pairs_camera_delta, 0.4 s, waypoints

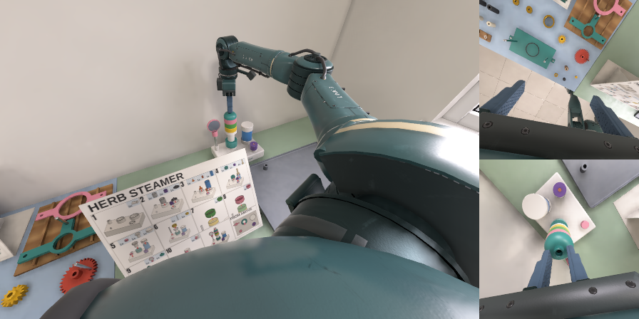R -40 -218 669, -1 70 72, 4 72 -70, 26. L -547 123 80, 0 70 72, 73 -49 48, 110. Base. Head -43 46. Camera 590, 0 -70 -72

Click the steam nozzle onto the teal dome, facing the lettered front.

R: position x=+60 y=+11 z=-27 rotation rx=+0.1 ry=-1.0 rz=-0.9 grip=+16 | L: position x=+0 y=+0 z=+0 | base forward=+0 left=+0 turn_left=+0.0
